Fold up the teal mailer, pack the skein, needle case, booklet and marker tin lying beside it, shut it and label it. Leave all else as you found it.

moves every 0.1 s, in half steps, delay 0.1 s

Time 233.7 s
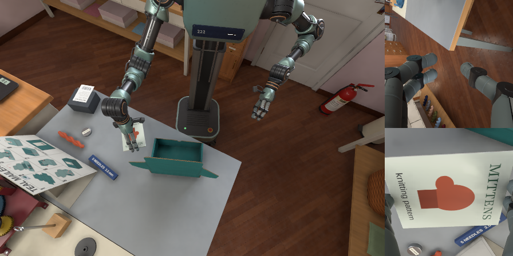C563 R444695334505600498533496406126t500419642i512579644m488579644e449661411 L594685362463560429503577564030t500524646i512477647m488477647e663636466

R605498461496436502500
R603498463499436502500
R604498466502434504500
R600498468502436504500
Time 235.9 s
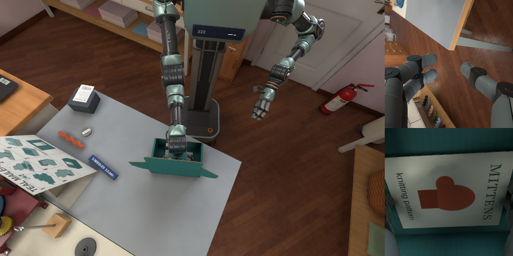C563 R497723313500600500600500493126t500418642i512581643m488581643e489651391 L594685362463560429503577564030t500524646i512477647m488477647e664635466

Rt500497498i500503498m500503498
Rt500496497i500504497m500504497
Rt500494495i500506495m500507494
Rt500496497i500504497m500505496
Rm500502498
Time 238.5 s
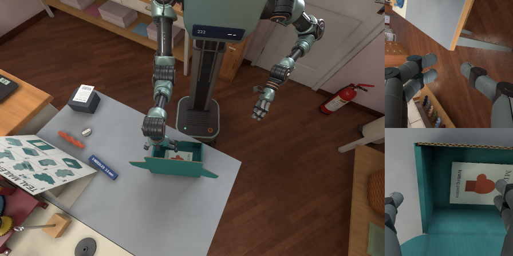C563 R474697320501600502600498504119t500430646i512566647m488567647e479657396 L594685362463560429503577564030t500524646i512477647m488477647e664635466

R392496526501486498500t500507500i500489500m500489500
R393498529500486500500t500510500i500489500m500488500
R393498529500484500500t500510500i500489500m500488500
R389498531500484500500t500509500i500489500m500488500
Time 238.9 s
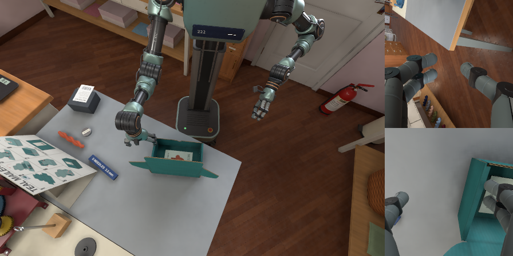C563 R451697326502600503599498515096t500439646i512552647m488553647e461658400 L594685362463560429503577564030t500524646i512477647m488477647e664635466

R389498531498484499500t500508500i500489500m500488500
R393498532497484500500t500508499i500488500m500488500
R392496533497484500500t500509499i500490500m500489500
R395496533499484502500t500510500i500495500m500495500
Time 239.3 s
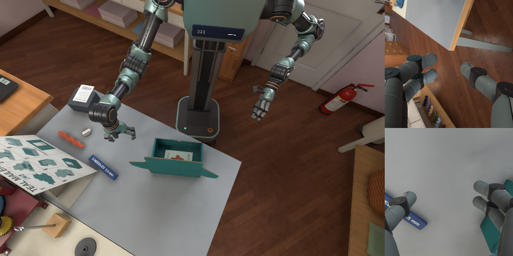C563 R428697332502600502596497527072t500449646i512538647m488538647e443656407 L594685362463560429503577564030t500524646i512477647m488477647e664635465

R392496533498482503500t500510500i500496500m500496500
R393498535498482503500t500510500i500498500
R402498533496484502500t500501500
R440496522497490500500t500503499i500495499m500495499
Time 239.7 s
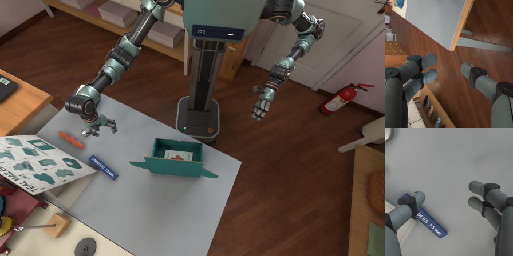C563 R405697339501600501592499539056t500461646i512534647m488534647e429650413 L594685362463560429503577564030t500524646i512477647m488477647e664635465

R477498510t500502500i500499500m500499500
R502498501t500506500i500497500m500497500
Rt500503500i500502500m500502500
Rt500502500i500499500m500499500
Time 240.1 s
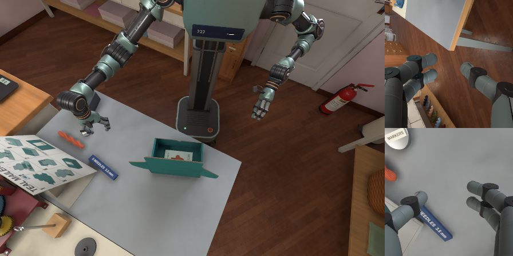C563 R400696341501600500591499542050t500464645i512531647m488531647e425647416 L594685362463560429503577564030t500524646i512477647m488477647e664636466

Rt500501500i500502500m500502500
Rt500501500
R502500504
hold
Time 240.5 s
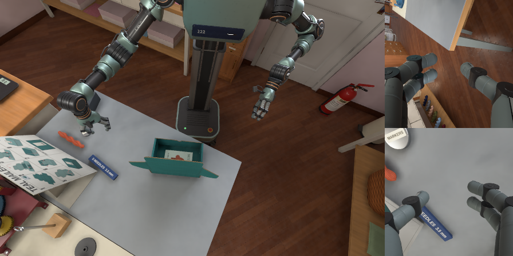C563 R400696341501600500591499542050t500465645i512532647m488532646e425647416 L594685362463560429503577564030t500524646i512477647m488477647e664635465

R502498501
hold
hold
B499497503
B496490511
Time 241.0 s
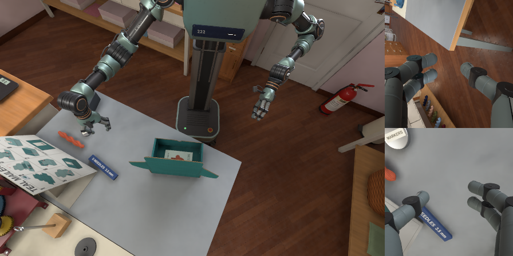C563 R400697341501600500591500542050t500465645i512533647m488533646e425647416 L594685362463560429503577564030t500524646i512477647m488477647e663635465

B493478523
B489466535
B486455546
B484448555
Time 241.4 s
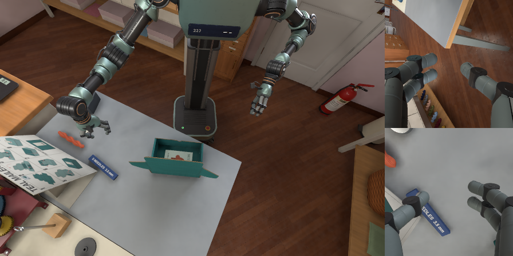C563 R401696334500600500587500549050t500465645i512533647m488533646e420647412 L592685370468560427497577564030t500524646i512477647m488477647e655635476

B482441562
B482438566
B481436567
B482437567
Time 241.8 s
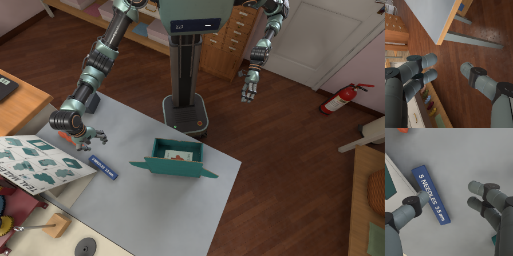C563 R401696319500600500577500564050t500465645i512533647m488533646e407647400 L582685390482560422486577562030t500524646i512477647m488477647e627635504

B483441563
B484445559
B485453550
B488461541
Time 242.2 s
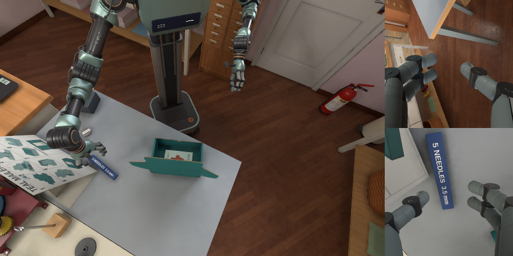C563 R404697304501600500564499577050t500465645i512533647m488533646e396647384 L570685406497560420475577559030t500524646i512477647m488477647e593636527

B491473529
B495484518
hold
hold
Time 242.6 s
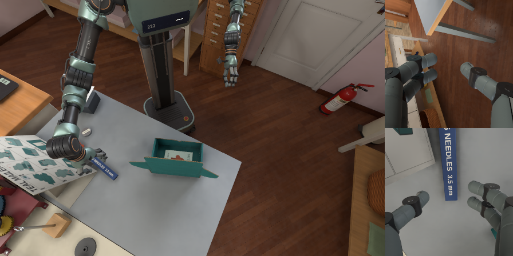C563 R407697298501600500558499581050t500465645i512533647m488533646e392647375 L564685412503560420471577557030t500524646i512477647m488477647e574635537

hold
hold
hold
hold
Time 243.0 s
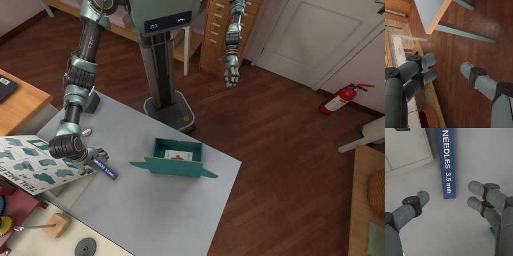C563 R408696298500600500558500581050t500465645i512533647m488533646e392647375 L565685412503560420470577557030t500524646i512477647m488477647e574636537

hold
hold
hold
R506542499t500501500i500499500m500499500
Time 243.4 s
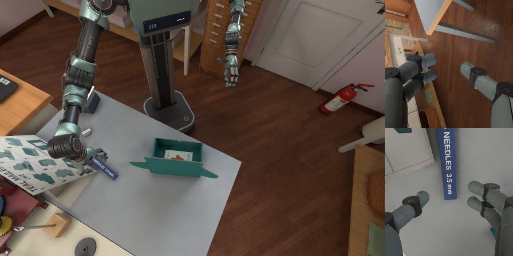C563 R407697298500600500558499581050t500465645i512533647m488533646e392647375 L565685412503560420470577557030t500524646i512477647m488477647e574636537

R508586496500498500500t500505500i500496500m500496500
R507602498t500501500i500499500m500499500
R505590496t500505499i500495499m500496499
R503566500497500500500t500500501i500501500m500501500
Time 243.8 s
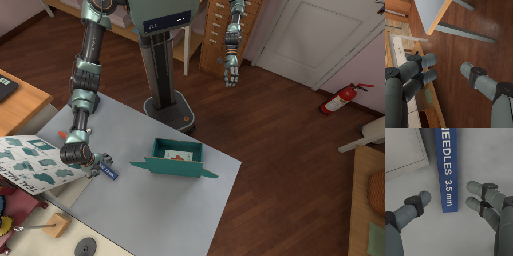C563 R409713297501600501557499582046t500468645i512531647m488531646e397650375 L565685412503560420470577557030t500524646i512477647m488477647e574636537

R500546503t500499500i500501500m500501500
R498524503t500499500
hold
hold
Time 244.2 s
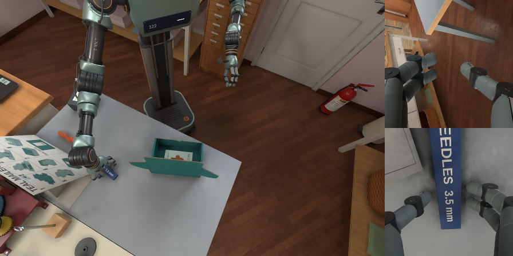C563 R409722297500600500557500582046t500468645i512531646m488531646e401652375 L565685412503560420470577557030t500524646i512477647m488477647e574635537

hold
R500498503
Rt500504500i500496500m500496500
Rt500511500i500488500m500489500
Rt500511500m500489500
Rt500511500i500488500m500489500
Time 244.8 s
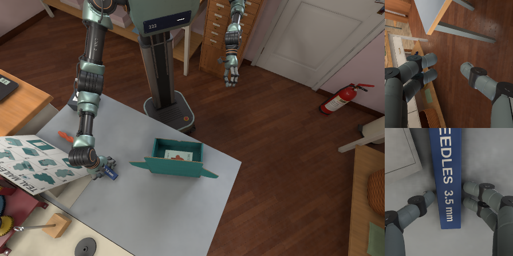C563 R409722297500600500557500582032t500475645i512524647m488525646e401652375 L565685412503560420470577557030t500524646i512477647m488477647e574635537

Rt500501500i500499500m500498500
Rt500505498i500497499m500497499
Rt500510496i500493497m500494497
Rt500514495i500490497m500491497
R499494502
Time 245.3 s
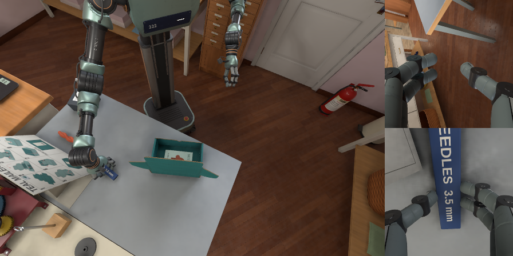C563 R409722297500600500557500582028t500477645i512522647m488522646e401652375 L565685412503560420470577557030t500524646i512477647m488477647e574635537

R499470502i500489496m500490497
R499442502
R499416502
R499398502
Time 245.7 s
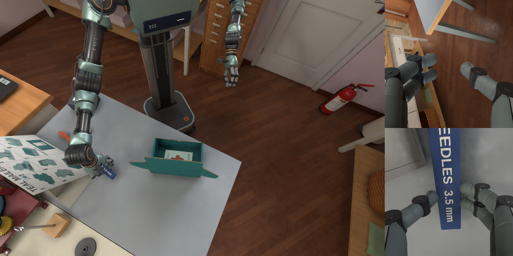C563 R409714297500600500557500582027t500478645i512521646m488522646e399651376 L565685412503560420470577557030t500524646i512477647m488477647e574635537

R499394502
R502398501
R500436503
R499472502
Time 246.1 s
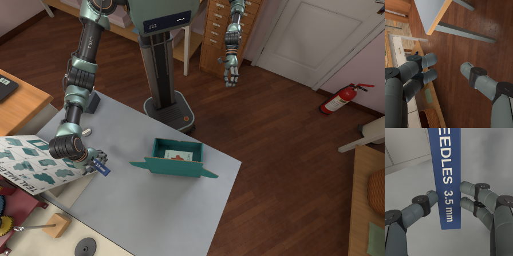C563 R409693297500600499557500582027t500478645i512521646m488522646e393647375 L565685412503560420470577557030t500524646i512477647m488477647e574635537

hold
R499500502
hold
hold
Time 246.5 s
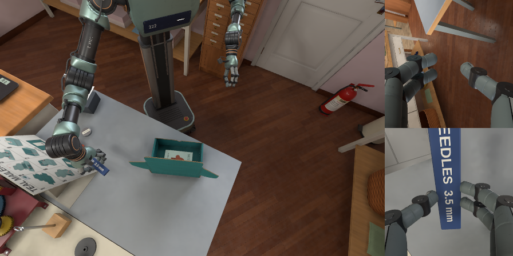C563 R409692297500600500557500582027t500478645i512521646m488522646e393646374 L565685412503560420470577557030t500524646i512477647m488477647e574635537

B501503497
B504512488
B508525476
B512537464
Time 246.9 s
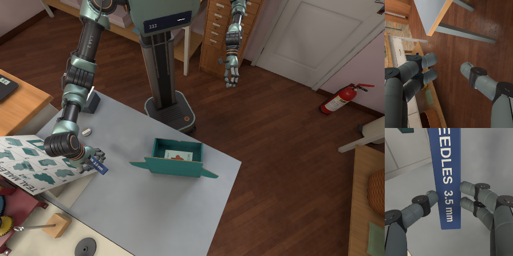C563 R407693299501600500559500581027t500478645i512521646m488522646e393646375 L565684411501560420472577558030t500524646i512477647m488477647e577636535

B515548454
B518555448
B521560442
B521560441
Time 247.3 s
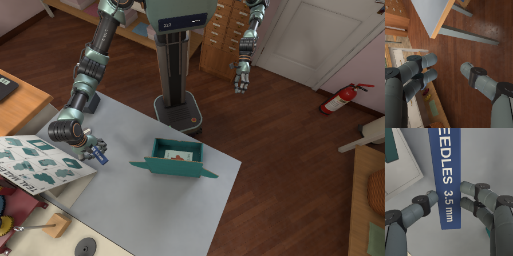C563 R407692312500600500570500572027t500478645i512521646m488522646e401647388 L579685401490560421480577561030t500524646i512477647m488477647e604635524

B520558442
B518552448
B516544456
B511533467
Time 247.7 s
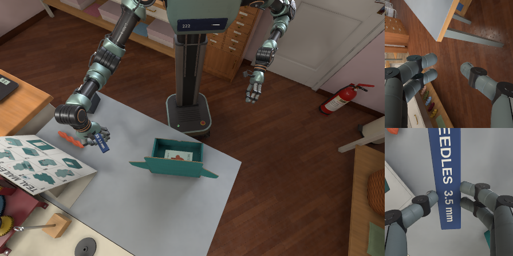C563 R406692326500600500581500559027t500478645i512521646m488522646e414646403 L591685386477560424490577563030t500524646i512477647m488477647e636636503

B507522478
R492502504500500500500
hold
hold
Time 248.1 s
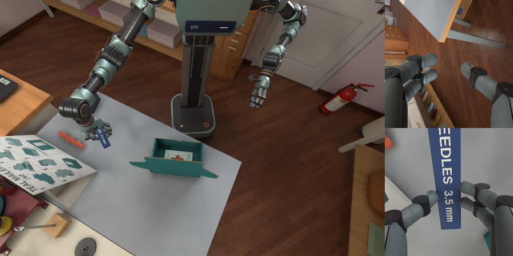C563 R407692331500600500584500555027t500478645i512521646m488522646e419646409 L594685381473560425493577564030t500524646i512477647m488477647e648636493

hold
hold
hold
R504496501
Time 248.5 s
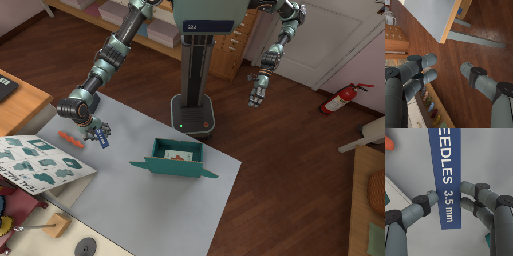C563 R406693331500600500583500555027t500478645i512521646m488522646e419647409 L593685381473560425494577564030t500524646i512477647m488477647e648635493

hold
hold
hold
hold
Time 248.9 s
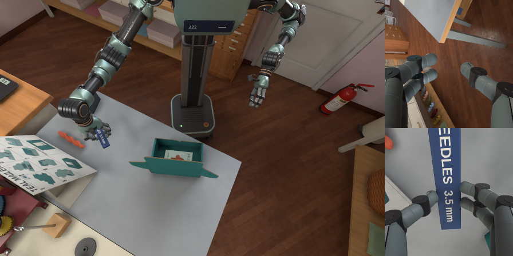C563 R406692331500600500583500555027t500478645i512521646m488522646e419647408 L593685381473560425494577564030t500524646i512477647m488477647e648635493

R538498493500528500500
R572498484500556500500
R590496481500568500500
R589496482500568500500
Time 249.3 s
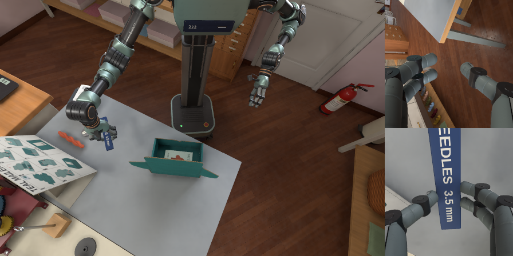C563 R416693328500600500595500532027t500478645i512521646m488522646e424649407 L593685381473560425494577564030t500524646i512477647m488477647e648636493

R588498484498568499500
R586498485498568499500
R589498485497570500500
R589498485497568500500
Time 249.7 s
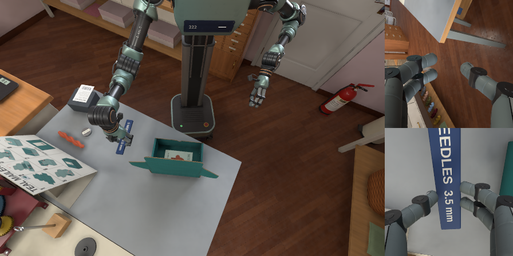C563 R434692324500600499598500482027t500478645i512521646m488522646e436653403 L593685381473560425494577564030t500524646i512477647m488477647e648636493

R589498485498568499500
R591496486497568498500
R590498488497568498500
R588498487497568498500
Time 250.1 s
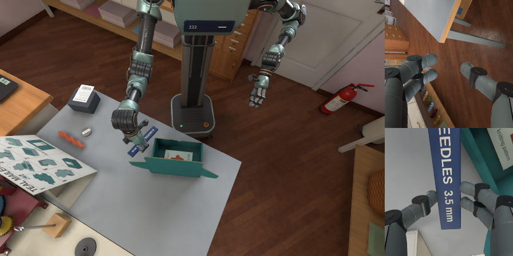C563 R454692321499600497578499438027t500478645i512521646m488522646e450656399 L593685381473560425493577564030t500524646i512477647m488477647e648636493

R590498488497568498500
R588498489495568496500
R588498489495568496500
R587500491494568495500
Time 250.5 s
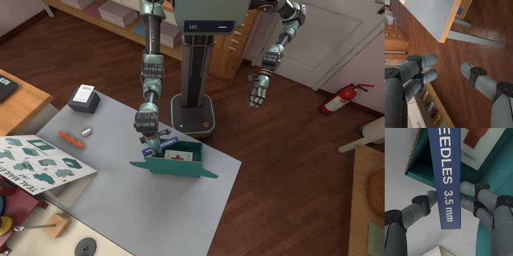C563 R473692318499600495538495408027t500478645i512521646m488522646e465657397 L593685381473560425493577564030t500524646i512477647m488477647e648636493

R582504492494564495500
R570516490495556496500
R542552484498536496500
R513586480
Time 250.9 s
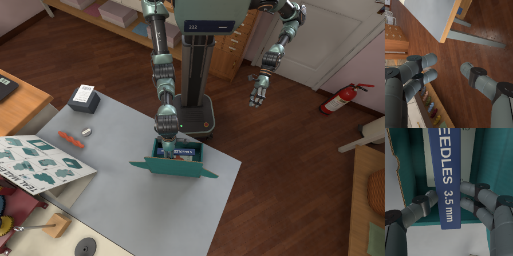C563 R489695315499600492496492400027t500478645i512521646m488522646e478656397 L594685381473560425493577564030t500524646i512477647m488477647e648635493

R496598482
R494590485
R496572492
R497544498
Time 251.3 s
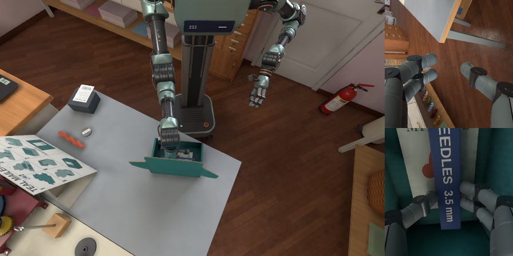C563 R490715311500600492494492400027t500478645i512521646m488522646e478654395 L593685381473560425493577564030t500524646i512477647m488477647e648635493

R499520502
R498506503
hold
hold
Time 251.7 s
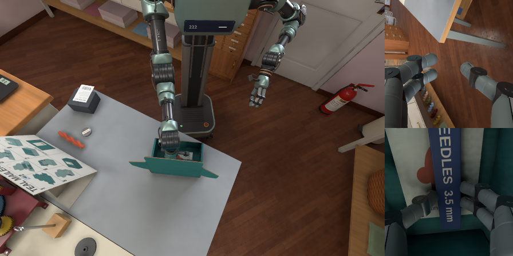C563 R489719311500600492494492401027t500478645i512521646m488522646e478653394 L594685381473560425493577564030t500524646i512477647m488477647e648635493

Rt500510497i500492498m500493498
Rt500503499i500497499m500497499
Rt500499500i500501500m500501500
Rt500498500i500502500m500502500
Rt500496500i500503500m500503500
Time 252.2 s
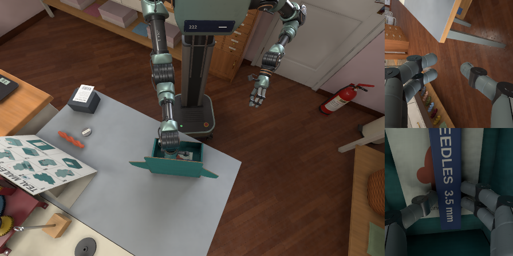C563 R489719311500600492494492401029t500477645i512523647m488523646e478653394 L594685381473560425493577564030t500524646i512477647m488477647e648635493

Rt500495500i500503500m500504500
Rt500495501i500503500
Rt500495501m500501500
Rt500495501
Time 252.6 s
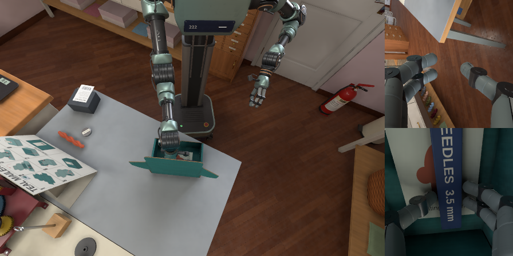C563 R489719311500600492494492401035t500475645i512527647m488527647e478653394 L594685381473560425493577564030t500524646i512477647m488477647e648635493

Rt500495501
Rt500495501
Rt500495501
Rt500495501
R499496504
R500470507
R499438512
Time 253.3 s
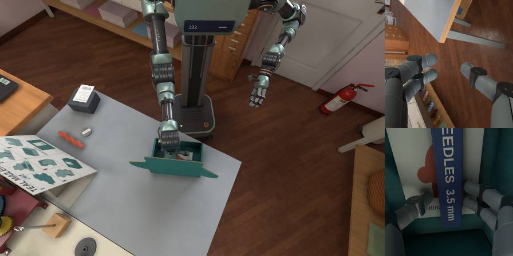C563 R489719311500600492494492401041t500470645i512528647m488527647e478653394 L594685381473560425493577564030t500524646i512477647m488477647e648635493

R498406519t500501500m500501500
R494398528t500501500i500501500m500502500
R459426527502502501500
R422462524507504500500t500499500i500503500m500503500
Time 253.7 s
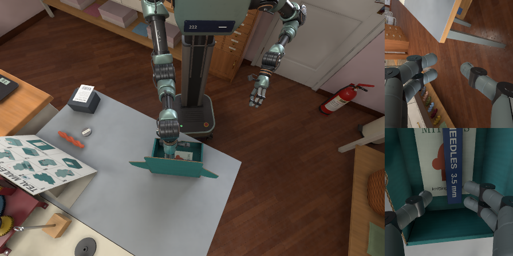C563 R489700315500600491494491401042t500469646i512528647m488528647e478656398 L594685381473560425493577564030t500524646i512477647m488477647e648635493

R395486523510506500500
R385496523508508499500t500498500i500503500m500503500
R383498525508508499500t500498500
R388496525506508499500t500497500i500503500m500503500
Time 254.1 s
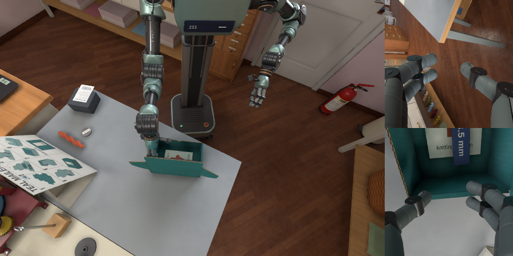C563 R467698320500600497489497401046t500468646i512531647m488531647e465659399 L593685381473560425493577564030t500524646i512477647m488477647e648635493

R384496527506510499500
R387498530506510499500t500497500i500503500m500503500
R388498528506510499500
R389498531503510500500t500497500i500503500m500503500
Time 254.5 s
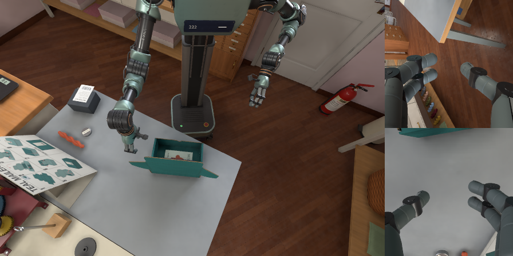C563 R443697326500600501482501402052t500465646i512533647m488534647e446658402 L593685381473560425493577564030t500524646i512477647m488477647e648635493

R386498531503510500500
R387498530503510500500t500497500i500503500m500503500
R389498531503510500500
R387496533500512500500t500497500i500503500m500503500
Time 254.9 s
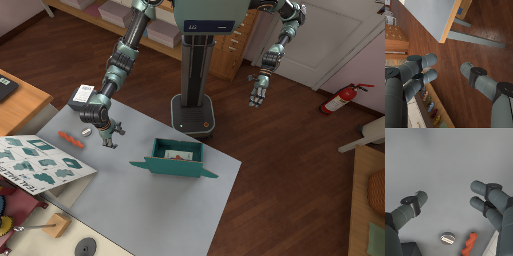C563 R419697332501600503475504403057t500462646i512536647m488536646e428653408 L593685381473560425494577564030t500524646i512477647m488477647e648635493

R389496534499512502500
R388496535499512502500t500497500i500503500m500503500
R391498535497512500500
R392498533496512502500t500497500i500503500m500503500
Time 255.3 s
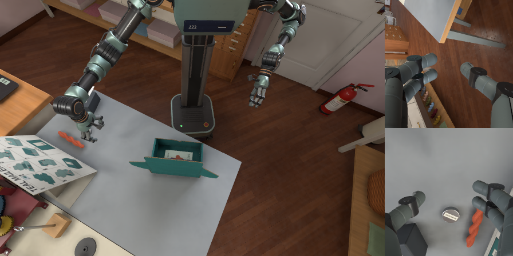C563 R395697339501600503466503406063t500459646i512539647m488539646e414645414 L593685381473560425494577564030t500524646i512477647m488477647e648635493

R392498533496512502500i500503500
R397496533496512502500
R435496523
R478498509
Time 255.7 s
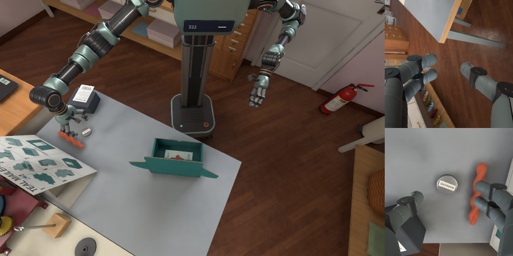C563 R373697346500600500458500409067t500457646i512542647m488541646e405637419 L593685381473560425494577564030t500524646i512477647m488477647e648635493

hold
hold
hold
hold
